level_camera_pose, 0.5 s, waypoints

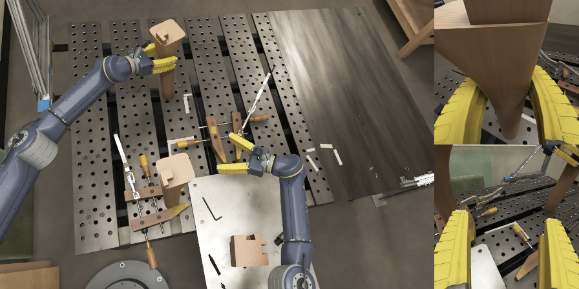R 152 920 358, -89 31 32, 34 0 94, 104. L -68 884 736, 74 29 60, 64 -6 -76, 61. Camera 1198, 13 91 39, 99 -14 0
R538730340411531532534500594104 L483721434574529560564494424061

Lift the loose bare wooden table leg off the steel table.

R538730339411531532534500594104 L489713417584529546550494414040
